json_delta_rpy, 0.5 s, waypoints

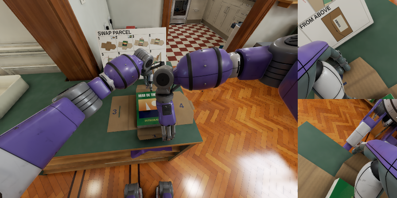R 369 -92 46, 20 0 -98, -98 -9 -20, 96, tips 15 -29 113, 22 124 112, 4 123 114, -13 126 109. L 620 -36 27, -27 -12 -95, -96 -1 28, 58, tips 15 -10 124, 21 -83 125, 4 -85 125, -13 -84 122. Base. Camera 170 -4 474, 61 -3 -79, -5 -100 0

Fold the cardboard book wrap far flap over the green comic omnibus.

{"right": {"position": {"x": 19.9, "y": 1.3, "z": 9.8}, "rotation": {"roll": 0.1, "pitch": -0.3, "yaw": 0.4}, "thumb": {"thumb_x": -0.2, "thumb_y": -0.2, "thumb_z": 0.3}, "index": {"index_x": -2.0, "index_y": -3.2, "index_z": 2.1}, "middle": {"middle_x": 0.1, "middle_y": -0.4, "middle_z": -0.4}, "ring": {"ring_x": 0.9, "ring_y": -4.1, "ring_z": 2.3}}, "left": {"position": {"x": -4.0, "y": 0.0, "z": -8.6}, "rotation": {"roll": -0.1, "pitch": 1.6, "yaw": 0.2}, "thumb": {"thumb_x": 0.0, "thumb_y": 0.1, "thumb_z": 0.0}, "index": {"index_x": 0.0, "index_y": 0.2, "index_z": 0.0}, "middle": {"middle_x": -0.3, "middle_y": 1.1, "middle_z": 3.0}, "ring": {"ring_x": 0.3, "ring_y": -0.3, "ring_z": 0.1}}, "base": {"forward": 0.0, "left": 0.1, "turn_left": 0.0}}
